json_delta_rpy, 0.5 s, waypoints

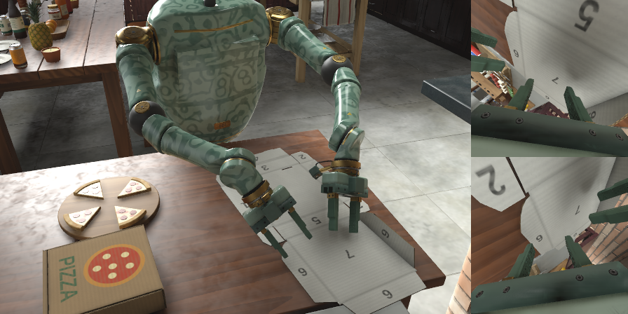R 765 -78 57, 57 38 -72, 1 88 47, 57. L 764 53 53, 57 -37 -73, 0 89 -45, 57. Base. Camera 1359 -466 718, -78 33 -53, 41 91 -3

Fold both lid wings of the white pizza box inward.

{"right": {"position": {"x": -0.6, "y": 10.4, "z": -20.7}, "rotation": {"roll": 7.5, "pitch": -0.4, "yaw": -0.1}}, "left": {"position": {"x": -0.7, "y": -11.7, "z": -20.0}, "rotation": {"roll": -7.3, "pitch": 0.1, "yaw": 0.0}}, "base": {"forward": 0.0, "left": -0.1, "turn_left": 0.0}}
